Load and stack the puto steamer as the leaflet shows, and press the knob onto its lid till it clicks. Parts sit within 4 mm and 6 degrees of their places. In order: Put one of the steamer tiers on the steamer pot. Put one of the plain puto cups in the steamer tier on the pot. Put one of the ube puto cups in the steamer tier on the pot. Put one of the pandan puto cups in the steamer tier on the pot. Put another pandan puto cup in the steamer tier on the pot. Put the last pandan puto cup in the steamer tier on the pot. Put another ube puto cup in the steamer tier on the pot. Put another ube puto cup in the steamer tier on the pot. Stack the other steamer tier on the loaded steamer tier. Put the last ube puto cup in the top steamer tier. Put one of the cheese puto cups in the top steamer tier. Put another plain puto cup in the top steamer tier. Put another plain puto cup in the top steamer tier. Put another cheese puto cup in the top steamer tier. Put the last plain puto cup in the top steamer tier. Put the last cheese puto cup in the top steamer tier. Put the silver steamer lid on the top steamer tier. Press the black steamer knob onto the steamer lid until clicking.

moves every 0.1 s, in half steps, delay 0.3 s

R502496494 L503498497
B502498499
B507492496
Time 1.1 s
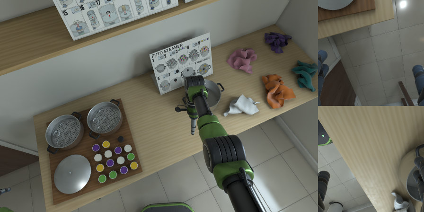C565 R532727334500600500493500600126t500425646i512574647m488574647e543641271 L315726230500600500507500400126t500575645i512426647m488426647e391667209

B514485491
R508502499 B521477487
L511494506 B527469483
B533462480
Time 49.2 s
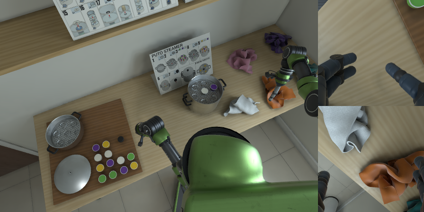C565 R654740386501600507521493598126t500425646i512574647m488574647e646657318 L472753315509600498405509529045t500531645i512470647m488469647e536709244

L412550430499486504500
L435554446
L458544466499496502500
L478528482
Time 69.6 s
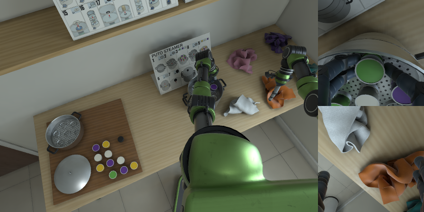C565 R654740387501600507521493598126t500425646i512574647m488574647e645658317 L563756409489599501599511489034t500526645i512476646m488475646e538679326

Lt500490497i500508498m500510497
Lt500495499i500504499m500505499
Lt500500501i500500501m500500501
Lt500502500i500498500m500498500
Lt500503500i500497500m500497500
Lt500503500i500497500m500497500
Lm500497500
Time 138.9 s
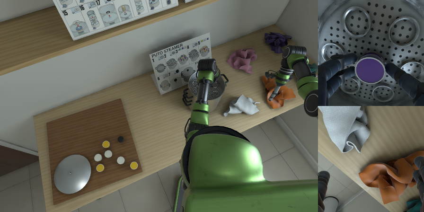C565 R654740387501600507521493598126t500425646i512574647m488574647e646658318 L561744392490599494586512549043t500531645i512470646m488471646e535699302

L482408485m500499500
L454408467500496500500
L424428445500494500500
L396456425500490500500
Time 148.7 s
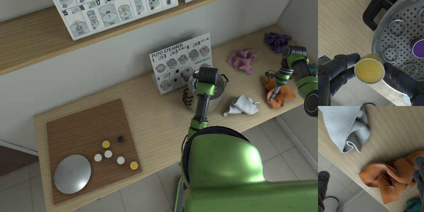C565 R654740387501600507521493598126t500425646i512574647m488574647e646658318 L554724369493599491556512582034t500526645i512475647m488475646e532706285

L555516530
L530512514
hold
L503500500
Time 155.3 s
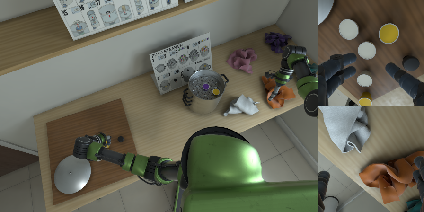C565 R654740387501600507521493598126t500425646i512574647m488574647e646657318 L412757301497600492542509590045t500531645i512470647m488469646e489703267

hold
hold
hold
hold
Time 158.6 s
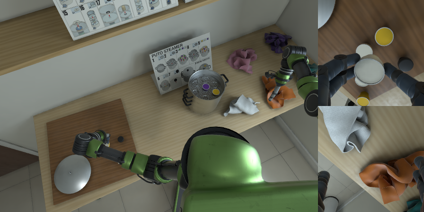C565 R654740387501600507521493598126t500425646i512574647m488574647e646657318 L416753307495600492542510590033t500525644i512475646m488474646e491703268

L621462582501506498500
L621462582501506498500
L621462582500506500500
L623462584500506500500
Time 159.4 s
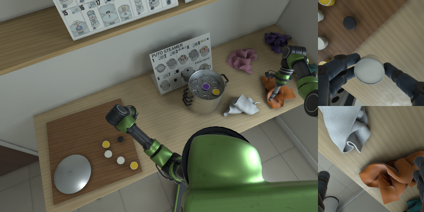C565 R654740387501600507521493598126t500425646i512574647m488574647e646657318 L454741334494599491548511587033t500525644i512475646m488474646e510708269

L623460584501508498500
L621460582501508498500
L621460582501506498500
L620462584500506500500
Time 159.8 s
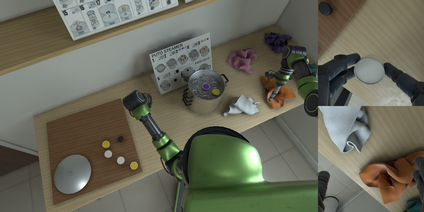C565 R654740387501600507521493598126t500425646i512574647m488574647e645657318 L474735348494599491552511585033t500525644i512475646m488474646e514709272

L623464584500506500500
L622466585500506500500
L624470585501506498500
L624474585501506498500
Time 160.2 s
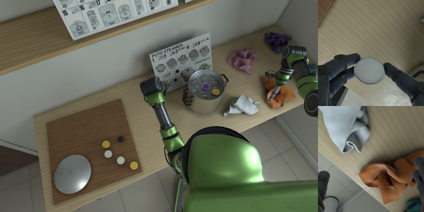C565 R654740387501600507521493598126t500425646i512574647m488574647e646657318 L493729362493599491555512583033t500525644i512475646m488474646e516708278

L624480585501506498500
L624484585501506498500
L624490585500506500500
L624492585
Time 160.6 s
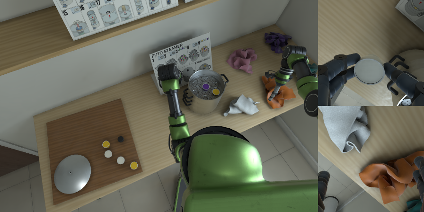C565 R654740387501600507521493598126t500425646i512574647m488574647e646658318 L512725376493599491557512581033t500525644i512475646m488474646e519705288

L621498582502504501500
L615502577503504500500
L595510563
L573516547
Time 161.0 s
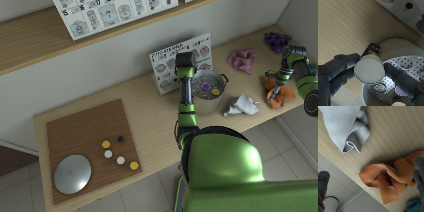C565 R654740387501600507521493598126t500425646i512574647m488574647e645658318 L532724390493599490560513579033t500525644i512475646m488474646e525700300

L542514527
L521510512
hold
L501500498
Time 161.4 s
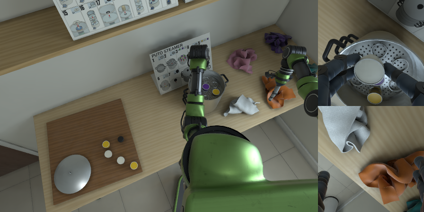C565 R654740387501600507521493598126t500425646i512574647m488574647e645658318 L547726401492599491561512578033t500525644i512475646m488474646e531695309

hold
hold
hold
L497518497
L496540499498502499500
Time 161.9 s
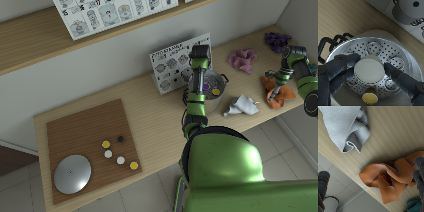C565 R654740387501600507521493598126t500425646i512574647m488574647e645658318 L548727402493599491561511578033t500525644i512475646m488474646e532694310

L496568499
L497582497
L498578496
L500562497
L500538497
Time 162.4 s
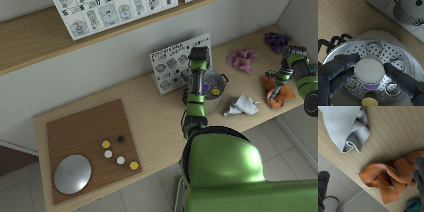C565 R654740387501600507521493598126t500425646i512574647m488574647e646658318 L548732402493599491561512578033t500525644i512475646m488474646e531694309

hold
hold
hold
hold
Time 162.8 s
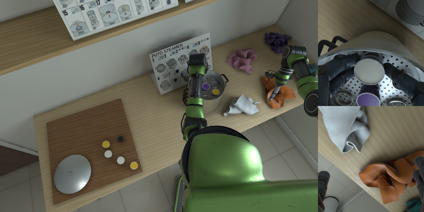C565 R654740387501600507521493598126t500425646i512574647m488574647e645658318 L547743402493599490562512578033t500525644i512475646m488474646e531696308

Lt500495499i500505499m500505499
Lt500499500i500500501m500501500
Lt500501500i500498500m500498500
Lt500502500i500497500m500497500
Lt500503500i500497500m500497500
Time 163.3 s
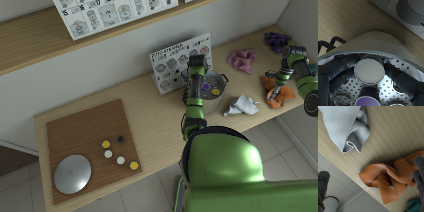C565 R654740387501600507521493598126t500425646i512574647m488574647e645658318 L547744402493599491562512578034t500526644i512475646m488474646e531696307

Li500498500
hold
Lt500501500i500498500m500499500
L500486497t500502501i500498500m500499500
L500466497i500498500
L495438493m500499500
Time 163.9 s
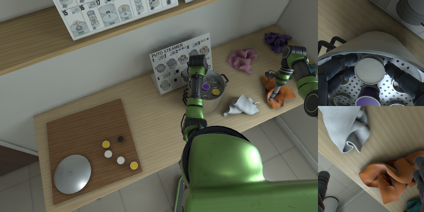C565 R654740387501600507521493598126t500425646i512574647m488574647e645658318 L547744402493599491562512578041t500530645i512472647m488471646e531696307

L483412486
L460408467
L428424443500498500500
L402454424500496500500
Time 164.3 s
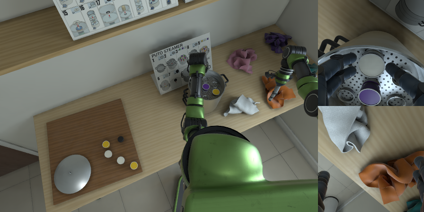C565 R654740387501600507521493598126t500425646i512574647m488574647e645658318 L547738401493599491562512578045t500531646i512470647m488470646e531696308

L386478411500494500500
L380496406500494500500
L379508405500494500500
L380516406500494500500
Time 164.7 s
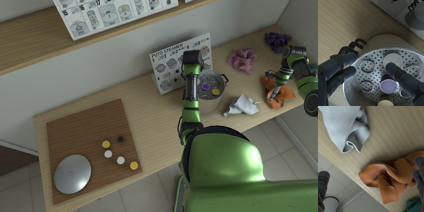C565 R654740387501600507521493598126t500425646i512574647m488574647e645658318 L536727393493599492561511579045t500531646i512470647m488470646e528698304

L382522407500492500500
L382526407500492500500
L382530407499492502500
L382532407499492502500
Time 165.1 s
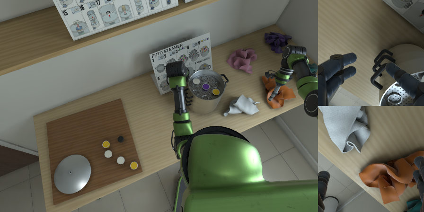C565 R654740387501600507521493598126t500425646i512574647m488574647e646658318 L517728379494600492558510581045t500531646i512470647m488470646e522704291

L383534409499492502500
L383536409500492500500
L383536409500492500500
L383536409500492500500
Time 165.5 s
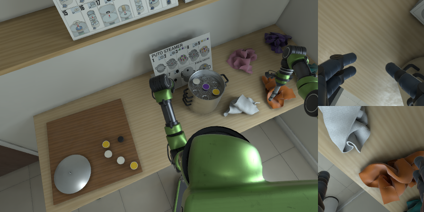C565 R654740387501600507521493598126t500425646i512574647m488574647e646658318 L498733364495600492554510583045t500531646i512470647m488470646e518708279

L385536407500490500500
L383536409500490500500
L383536409500490500500
L383534409500492500500
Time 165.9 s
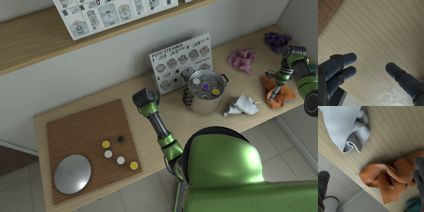C565 R654740387501600507521493598126t500425646i512574647m488574647e646657318 L479739350496600492551509586045t500531646i512470647m488470646e517709271

L383534409500492503500
L383534409500492503500
L385534410500492503500
L386534408500492500500
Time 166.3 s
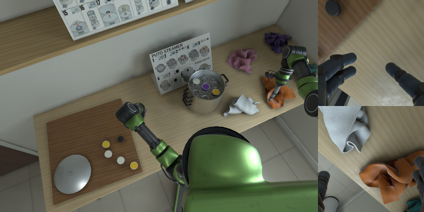C565 R654740387501600507521493598126t500425646i512574647m488574647e646657318 L461745336497600492546508588045t500531646i512470647m488470646e515709267

L385536407500494500500
L383538409500494500500
L385540410499494502500
L390544414499494502500
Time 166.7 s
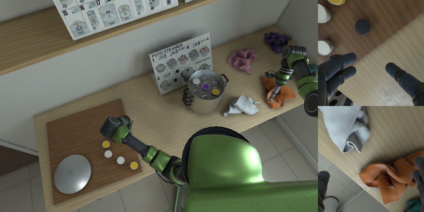C565 R654740387501600507521493598126t500425646i512574647m488574647e646657318 L442751322497600493542508590045t500531646i512470647m488470646e511709266

L395550416499494502500
L412554430
L435556446
L461546465
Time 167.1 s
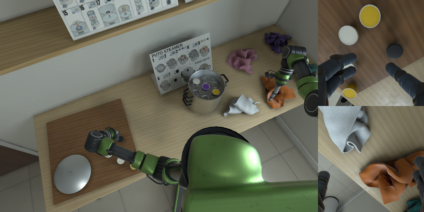C565 R654740387501600507521493598126t500425646i512574647m488574647e646657318 L424758308498600492539508592045t500531646i512470647m488470646e501707266

L483530480
hold
hold
hold
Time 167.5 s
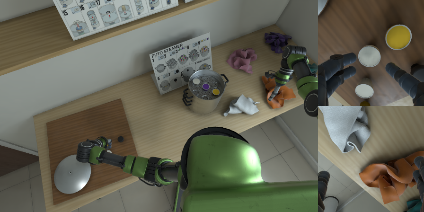C565 R654740386501600507521493598126t500425646i512574647m488574647e646657318 L413766300498600492538508592045t500531646i512470647m488470646e492704266

L501498498
L501502498
L501518498
L501538498502498501500
L504548498
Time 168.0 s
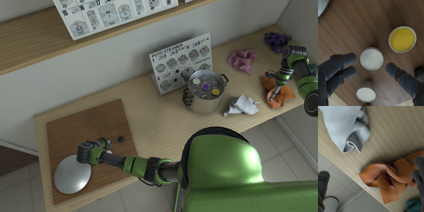C565 R654740387501600507521493598126t500425646i512574647m488574647e646657318 L413768299497600492538508592045t500531646i512470647m488470646e491704266

L503548497
L503532497
hold
L501504498
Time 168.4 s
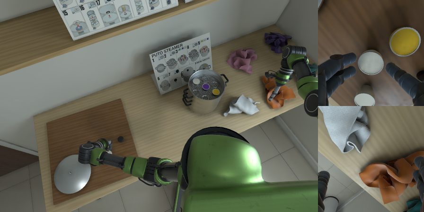C565 R654740387501600507521493598126t500425646i512574647m488574647e646657318 L413772299497600492537508592045t500531646i512470647m488470646e491703266

hold
hold
Lt500495500i500505500m500505500
hold
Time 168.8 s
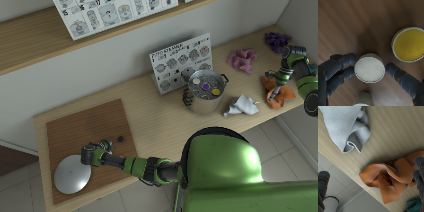C565 R654740387501600507521493598126t500425646i512574647m488574647e646657318 L413777299497600493537508592045t500531646i512470647m488470646e490703266

Lt500495500i500505500
Li500501500m500501500
Lt500494498i500504499m500504499
Lt500489496i500508498m500508498
Lt500487495i500510497m500510497
